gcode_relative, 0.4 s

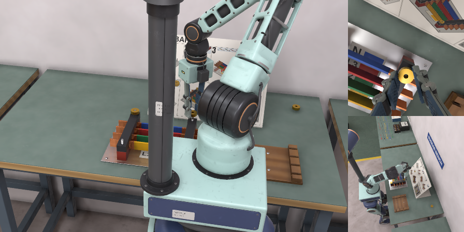R 405 113 105, 0 0 -100, 66 -75 0, 27. Base. Camera -785 10 860, 83 12 -55, 16 -99 3

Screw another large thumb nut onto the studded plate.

G91 G1 X1.1 Y-0.1 Z-5.1 A-0.1 B-0.4 C0.0 S16.3
